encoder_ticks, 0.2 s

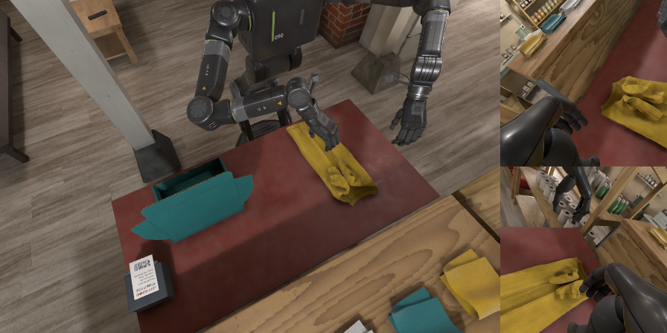R joints 61 38 -60 114 55 -75 32, 458 -73 189, -2 4 -100, 81 58 0, 47, tips 15 16 124, 21 78 126, 4 78 125, -12 78 122, -28 80 110. L joints 95 45 -104 92 83 -43 21, 557 167 181, -3 -4 -100, -85 52 0, 48, tips 15 -15 124, 21 -78 125, 4 -78 125, -12 -78 121, -28 -80 109. Torso joints 340. Base. Camera 826 -492 932, -45 17 -88, 44 90 -5
2744,2482,1362,3341,2676,1197,2408,47,15,16,124,21,78,126,4,78,125,-12,78,122,-28,80,110,3132,2559,860,3091,2994,1563,2282,48,15,-15,124,21,-78,125,4,-78,125,-12,-78,121,-28,-80,109,340,0,0,2048

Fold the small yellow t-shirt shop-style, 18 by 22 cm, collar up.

2744,2441,1358,3221,2669,1243,2364,48,15,15,124,21,79,125,4,78,125,-13,78,123,-28,80,109,3108,2495,849,3016,2995,1594,2300,48,15,-15,124,21,-78,125,4,-78,125,-13,-78,122,-28,-79,110,342,0,0,2048
